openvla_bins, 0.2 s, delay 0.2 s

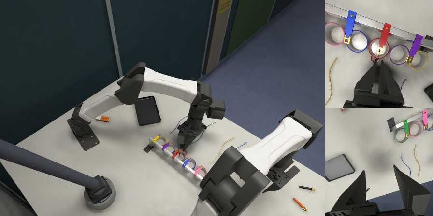R 285 224 709, -5 66 75, -58 -63 52, 75. L 81 159 909, -14 81 56, -81 -42 41, 12. Camera 809, 0 -66 -75

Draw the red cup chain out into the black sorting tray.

128 128 128 128 128 128 255 125 132 129 128 128 130 42
